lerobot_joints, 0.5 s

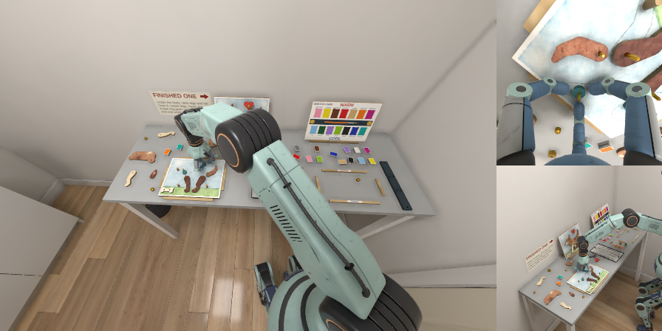R joints -28 52 61 -5 58 -65, 549 301 18, 0 0 -100, -9 100 0, 32, tips 0 -24 133, 21 11 133, -21 12 133. Torso joints 228. Base. Camera 46 195 665, 57 -12 -81, -21 -98 0
{"j1.pos": -27.5, "j2.pos": 52.0, "j3.pos": 61.4, "j4.pos": -5.1, "j5.pos": 58.1, "j6.pos": -65.4, "grip.pos": 22, "thumb_x.pos": 0.0, "thumb_y.pos": -24.4, "thumb_z.pos": 133.3, "index_x.pos": 20.7, "index_y.pos": 11.5, "index_z.pos": 133.0, "middle_x.pos": -20.5, "middle_y.pos": 11.6, "middle_z.pos": 132.7, "t1.pos": 228.0, "forward.pos": 0.0, "left.pos": 0.0, "turn_left.pos": 0.0}

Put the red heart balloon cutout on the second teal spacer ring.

{"j1.pos": -27.6, "j2.pos": 51.3, "j3.pos": 61.5, "j4.pos": -5.1, "j5.pos": 58.7, "j6.pos": -65.4, "grip.pos": 26, "thumb_x.pos": 0.0, "thumb_y.pos": -26.2, "thumb_z.pos": 132.8, "index_x.pos": 23.5, "index_y.pos": 13.2, "index_z.pos": 133.0, "middle_x.pos": -23.3, "middle_y.pos": 13.4, "middle_z.pos": 132.8, "t1.pos": 228.0, "forward.pos": 0.0, "left.pos": 0.0, "turn_left.pos": 0.0}
